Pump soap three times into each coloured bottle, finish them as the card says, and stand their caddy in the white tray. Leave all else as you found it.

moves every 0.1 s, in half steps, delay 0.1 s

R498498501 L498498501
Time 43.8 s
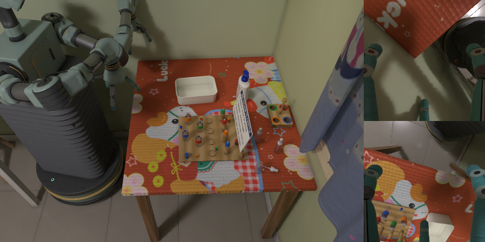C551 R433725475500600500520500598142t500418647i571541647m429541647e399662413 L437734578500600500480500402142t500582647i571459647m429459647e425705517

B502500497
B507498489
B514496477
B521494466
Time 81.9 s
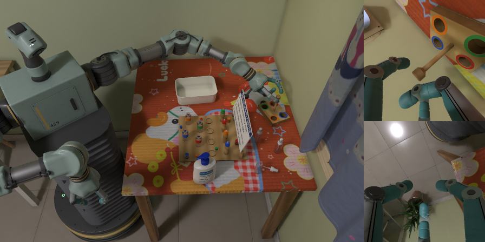C551 R427725355500600500580500560045t500469646i527515646m473515646e361662331 L608748487576553462452585524050t500472602i531482646m469482647e497697527

hold
L493494498
hold
L493494498
hold
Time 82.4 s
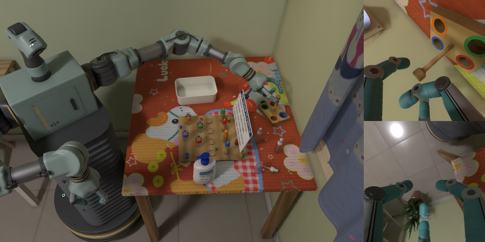C551 R427725355500600500580500559045t500469646i527515646m473515646e361662331 L607747487576553462452585524050t500472602i531482646m469482647e497697527

hold
hold
Li493504502m508504502
L496494499m507504502
Li493504502m507504502
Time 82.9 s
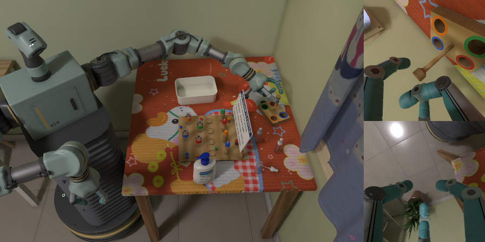C551 R427725355500600500580500560045t500469646i527515646m473515646e361662331 L607747487576553462452585524047t500472602i529483648m471483648e497697527

Li492505501m509505500
Li490505500m510506499
Li490506499m511506498
Li489506498m510506498
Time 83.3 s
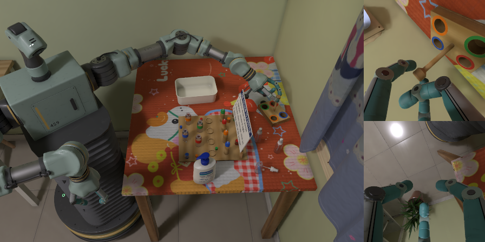C551 R427725355500600500580500560045t500469646i527515646m473515646e361662331 L608747487576553462452585524030t500472602i518490649m483490648e497697527

Li491505497m511507497
Li487507495m512507496
Lm513506496
Lm512505496
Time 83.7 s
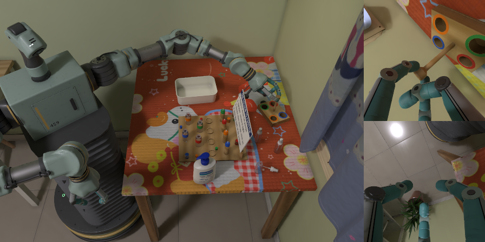C551 R427725355500600500580500560045t500469646i527515646m473515646e361662331 L608747486576553462453585524027t500472602i517492649m484493649e497697527

Li488504496m512504496
hold
hold
L493486504
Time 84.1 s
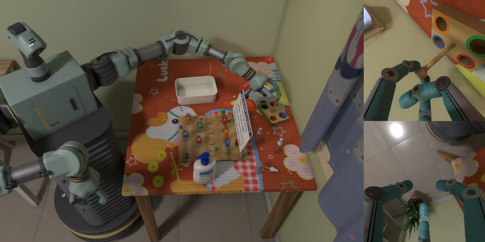C551 R427725355500600500580500560045t500469646i527515646m473515646e361662331 L607747486576553462453585524026t500472602i517493649m484493649e497697527

L488472510500502500500
L479466527500506500500
L469466541499512498500
L463472549499514498500
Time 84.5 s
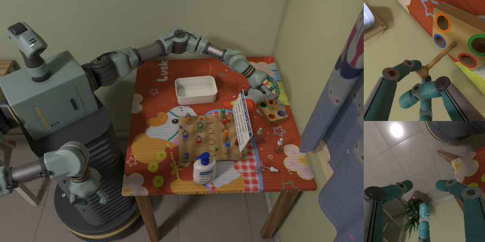C551 R428725355500600500580500560045t500469646i527515646m473515646e361662331 L606744489575553461453585525025t500472602i517495649m484496649e495697530

L463478545498512499500
L475484528
L485490513500504500500
hold
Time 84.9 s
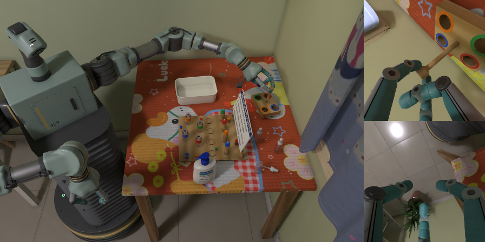C551 R427725355500600500580500559045t500469646i527515646m473515646e361662331 L601741496573553456455585527025t500472602i517496649m484496649e490699536

hold
hold
hold
hold
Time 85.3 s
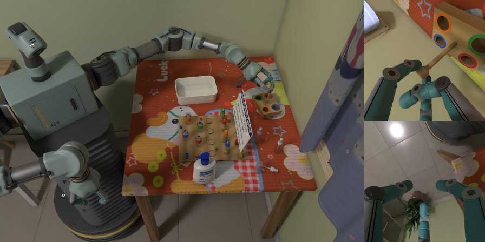C551 R428725355500600500580500559045t500469646i527515646m473515646e361662331 L601741496572553455455585528025t500472602i517496649m484496649e490699537

hold
L498496501
hold
L496494501
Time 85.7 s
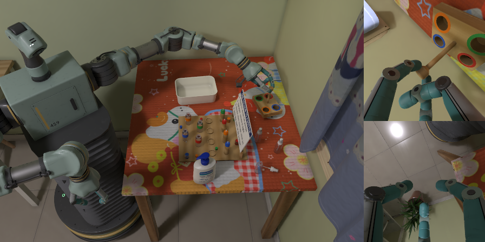C551 R428725355500600500580500560045t500469646i527515646m473515646e361662331 L601741496572553456455585528025t500472602i517496649m484496649e490699537

L496494501
hold
hold
hold
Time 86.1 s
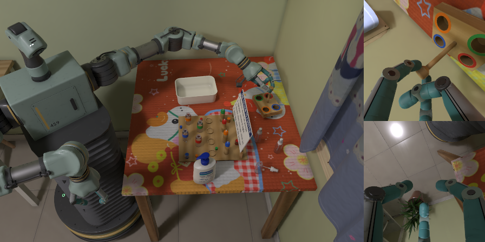C551 R428725355500600500580500560045t500469646i527515646m473515646e361662331 L601741496572553455455585528025t500472602i517496649m484496649e490699537

B501499504
B503496515
B507491530
B510487546
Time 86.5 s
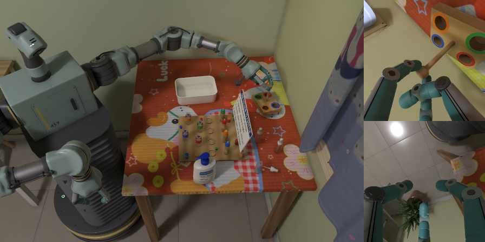C551 R431725356500600500578500563045t500469646i527515646m473515646e366662329 L599741505574553459454585526025t500472602i517496649m484496649e485699539

B513484558
B514482566
B515481570
B516482570
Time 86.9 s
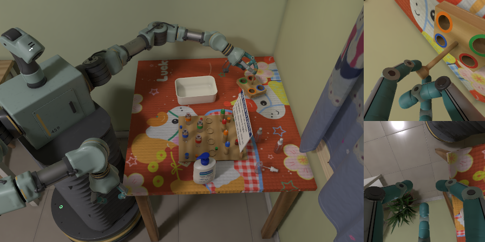C551 R444725358500600500566500575045t500469646i527515646m473515646e381662322 L585741532580553471450585518025t500472602i517496649m484496649e471699548

B515483565
B513485557
B510488545
B506491531
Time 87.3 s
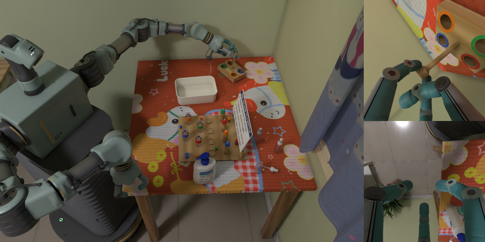C551 R459725365500600500551500586045t500469646i527515646m473515646e404662317 L565741562584553487448585508025t500472602i517496649m484496649e449699556

B502496514
hold
hold
hold
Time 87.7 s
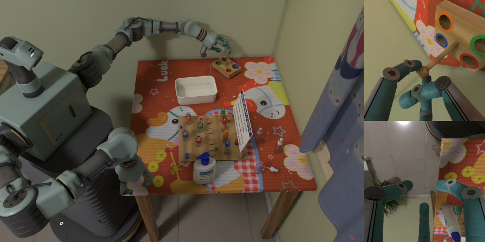C551 R461725366500600500548500588045t500469646i527515646m473515646e411662317 L559741567584553490448585506025t500472602i517496649m484496649e441699557

hold
hold
hold
hold
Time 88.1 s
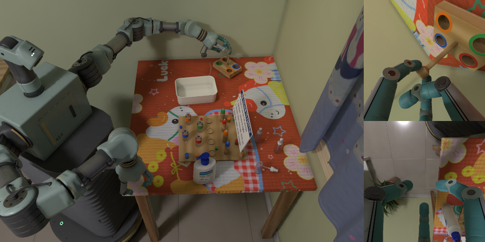C551 R461725366500600500548500588045t500469646i527515646m473515646e411662317 L560741567584553490447585506025t500472602i517496649m484496649e442699557

hold
hold
hold
L477494499
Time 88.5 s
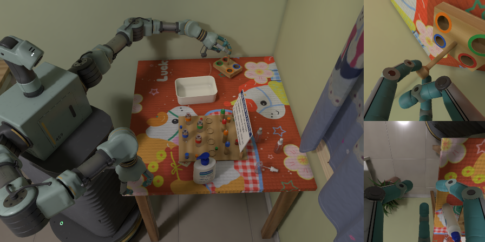C551 R461725366500600500548500588045t500469646i527515646m473515646e411662317 L560741567584553490447585506025t500472602i517496649m484496649e442699557

L453494497500502500500
L427494499
L412492499500504500500
L404492500499504498500
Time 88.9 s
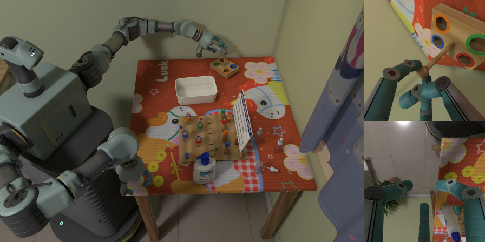C551 R461725366500600500548500588045t500469646i527515646m473515646e411662317 L550741567584553489447585507025t500472602i517496649m484496649e431700561

L403494498499504498500
L408496494e415510517
L414494493500502500500e422506513
L416494492
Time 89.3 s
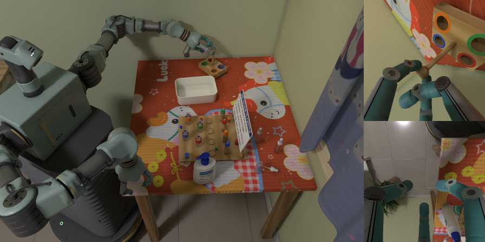C551 R461725366500600500548500588045t500469646i527515646m473515646e411662317 L535741567584552488448585507025t500472602i517496649m484496649e416700565

L415496490
L415496490
L417496490
L426498491
